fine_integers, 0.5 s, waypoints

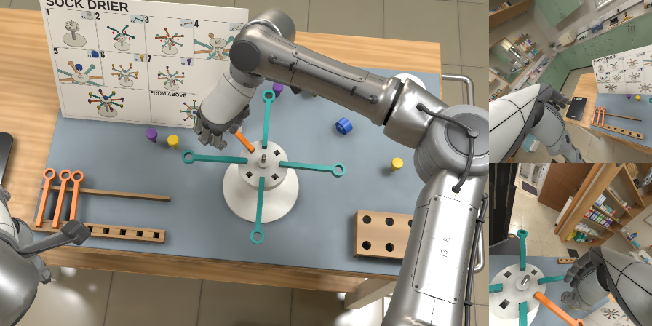R 596 -409 210, 2 1 -100, -5 100 1, 17, tips 16 34 134, 25 68 135, 6 67 136, -11 68 131. L 558 -50 483, 0 0 -100, -100 0 0, 104, tips 9 10 133, 25 -112 135, 6 -113 135, -11 -113 131. Base. Camera 258 -165 1165, 27 -23 -94, -64 -77 1
59561,-40912,20972,-767,31241,136,1709,1577,3386,13446,2515,6751,13545,594,6679,13551,-1128,6759,13093,55831,-4977,48319,-22213,22204,45,10370,877,992,13309,2492,-11246,13485,648,-11257,13531,-1139,-11321,13130,0,0,0

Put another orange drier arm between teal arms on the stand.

66361,-23709,19096,6049,30761,69,1701,1596,3399,13447,2514,6748,13546,592,6688,13549,-1127,6775,13090,55919,-4930,48277,-22218,22210,21,10370,877,992,13309,2492,-11245,13485,648,-11257,13531,-1139,-11321,13130,-7,-8,-2
